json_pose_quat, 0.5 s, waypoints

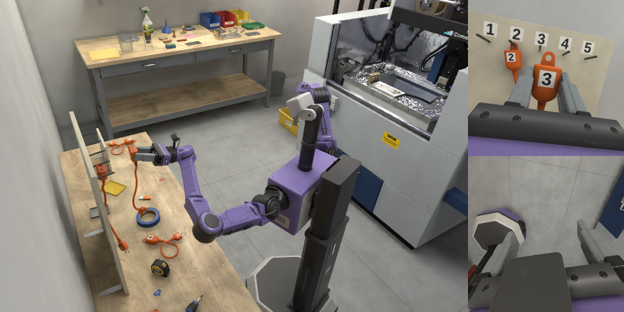R 414 -568 171, 0 0 -100, 0 -100 0, 94. L 470 552 477, 32 88 35, 94 -34 -1, 39. Base. Camera -500 1107 1240, 53 -61 -59, -75 -66 2
{"right": {"position": [0.414, -0.568, 0.171], "rotation": [0.000, 1.000, 0.000, 0.001], "gripper": 0.094}, "left": {"position": [0.470, 0.552, 0.477], "rotation": [0.473, -0.470, -0.326, -0.670], "gripper": 0.039}, "base": [0.000, 0.000, 0.000]}

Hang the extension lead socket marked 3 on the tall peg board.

{"right": {"position": [0.415, -0.569, 0.169], "rotation": [0.000, 1.000, 0.000, 0.000]}, "left": {"position": [0.474, 0.551, 0.475], "rotation": [0.474, -0.470, -0.326, -0.670], "gripper": 0.029}, "base": [-0.011, 0.000, 0.008]}
